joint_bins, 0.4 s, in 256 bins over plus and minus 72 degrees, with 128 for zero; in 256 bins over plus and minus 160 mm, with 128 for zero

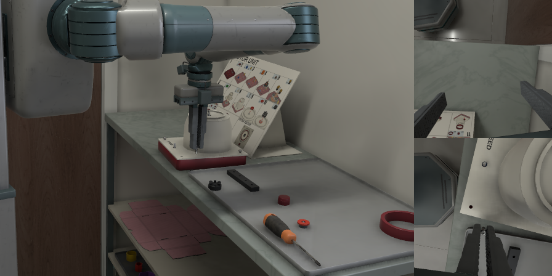R joints 93 21 -107 119 -96 74 18, 472 -36 83, 0 0 -100, 99 -16 0, 10. L joints 107 62 -98 95 99 -96 33, 595 447 266, 0 0 -100, 0 100 0, 128. Torso joints 769. Base. Camera -430 -1273 554, 58 76 -28, 81 -59 5

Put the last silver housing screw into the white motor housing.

127 125 128 129 127 128 131 16 128 128 128 128 128 128 128 255 130 128 128 128
